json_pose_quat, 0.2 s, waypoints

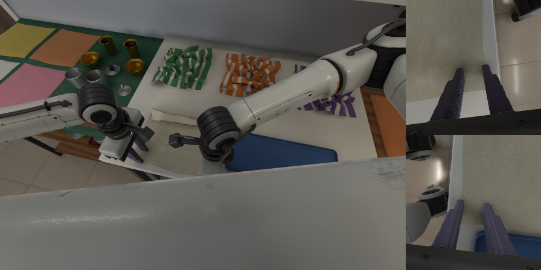R 283 -48 807, 0 0 -100, 94 -33 0, 32. L 359 170 806, 0 0 -100, -94 33 0, 30. Base. Head -6 62. Camera 134 -7 1327, 47 -5 -88, -10 -99 0
{"right": {"position": [0.283, -0.048, 0.807], "rotation": [0.000, -0.816, -0.578, 0.001], "gripper": 0.032}, "left": {"position": [0.359, 0.170, 0.806], "rotation": [0.000, -0.577, 0.817, 0.003], "gripper": 0.030}, "base": [0.000, 0.000, 0.000], "head": [-0.104, 1.083]}

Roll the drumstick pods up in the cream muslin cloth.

{"right": {"position": [0.285, -0.049, 0.806]}, "left": {"position": [0.360, 0.170, 0.805], "rotation": [0.001, -0.577, 0.817, 0.002]}, "head": [-0.103, 1.081]}
